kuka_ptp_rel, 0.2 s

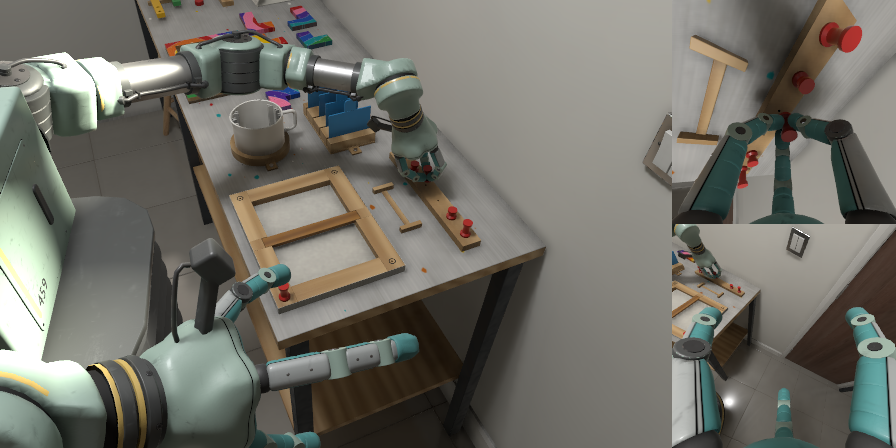R joints 69 69 -14 144 -125 103 -67, 406 -254 395, 79 39 -48, 36 -92 -16, 142, tips 0 -82 147, 71 41 147, -71 41 147. L joints 75 36 -75 63 -141 86 76, 695 331 51, 36 7 -93, 25 96 16, 6, tips 0 14 146, 8 -4 147, -8 -7 146. Torso joints 347. Base. Camera 378 -488 790, 11 69 -72, 99 -16 1

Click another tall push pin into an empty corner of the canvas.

R: PTP_REL {A1 0.06, A2 0.02, A3 0.05, A4 0.07, A5 0.05, A6 0.05, A7 0.06}
L: PTP_REL {A1 0.39, A2 2.13, A3 -0.39, A4 4.54, A5 -0.57, A6 2.10, A7 1.92}
L: GRIP(0.0)
L: SET_middle({middle_x -1.2, middle_y -0.3, middle_z 1.0})
